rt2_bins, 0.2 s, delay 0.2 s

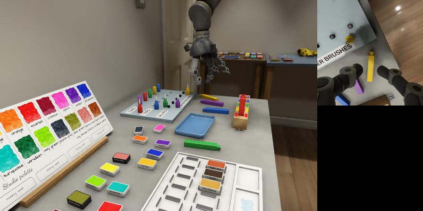R 592 155 81, -5 -3 -100, 14 -99 2, 26, tips 0 -26 176, 30 125 157, 0 24 178, -30 125 157. Base. Camera -135 738 302, 84 -42 -34, -46 -89 -4

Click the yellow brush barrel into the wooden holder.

0 128 127 125 128 128 128 212 128 128 128 128 128 128 128 128 128 128 128 128 128 128 128
